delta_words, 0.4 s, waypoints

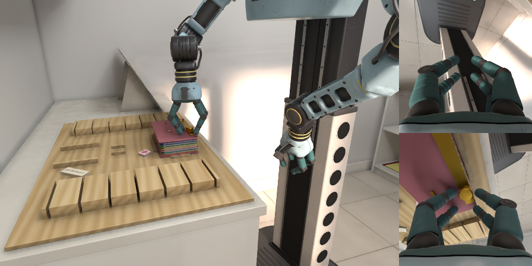R -35 264 761, 3 100 -7, 100 -3 -8, 31, tips 19 -23 131, 19 24 131, -19 23 131, -19 -23 131. L 275 381 758, 11 88 45, -62 -29 72, 19, tips 19 18 131, 19 -18 131, -19 -18 131, -19 18 131. Base. Camera 1140, -1 34 94, 100 2 0

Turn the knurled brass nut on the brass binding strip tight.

R right 10 away 1 ccw 33 close 1t500500500i500500500m500500500r500500500 L right 0 open 1t500500500i500500500m500500500r500500499 B500500500
